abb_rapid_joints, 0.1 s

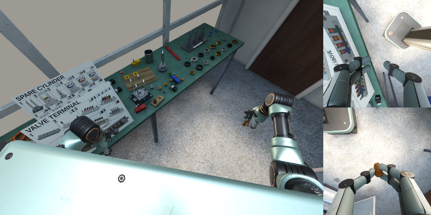R joints 19 26 71 25 -91 -8, 512 -438 79, 2 0 -100, 100 0 2, 6, tips 0 -12 144, 12 12 146, -12 12 146. L joints -35 33 137 26 -96 55, 240 299 129, 1 1 -100, -85 -53 -2, 28, tips 0 23 146, 12 -22 146, -12 -22 146. Torso joints 893. Base. Camera 119 8 788, 50 9 -86, 17 -99 0
T_ROB_R: MoveAbsJ [19.4,26.0,71.0,24.7,-90.8,-8.3], vmax, fine, tool0;
T_ROB_R: g_MoveTo 6.5;
T_ROB_R: Set_thumb [0.0,-11.6,144.5];
T_ROB_R: Set_index [11.5,11.7,145.9];
T_ROB_R: Set_middle [-11.5,12.2,146.2];
T_ROB_L: MoveAbsJ [-35.1,33.1,137.1,25.7,-95.9,55.3], vmax, fine, tool0;
T_ROB_L: g_MoveTo 28.0;
T_ROB_L: Set_thumb [0.0,23.2,145.6];
T_ROB_L: Set_index [11.5,-21.9,146.3];
T_ROB_L: Set_middle [-11.5,-21.9,146.3];
Set_torso [892.7];
Set_base [0.0,0.0,0.0];

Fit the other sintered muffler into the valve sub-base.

T_ROB_R: MoveAbsJ [19.4,25.9,71.1,24.4,-90.9,-8.2], vmax, fine, tool0;
T_ROB_R: g_MoveTo 0.0;
T_ROB_R: Set_thumb [0.0,8.5,134.4];
T_ROB_R: Set_index [11.5,-4.6,138.4];
T_ROB_R: Set_middle [-11.5,-6.5,137.4];
T_ROB_L: MoveAbsJ [-35.2,33.6,137.0,26.2,-95.4,55.7], vmax, fine, tool0;
T_ROB_L: Set_thumb [0.0,22.8,145.0];
T_ROB_L: Set_index [11.5,-22.2,146.4];
T_ROB_L: Set_middle [-11.5,-22.2,146.4];
Set_base [0.3,-3.8,-1.4];
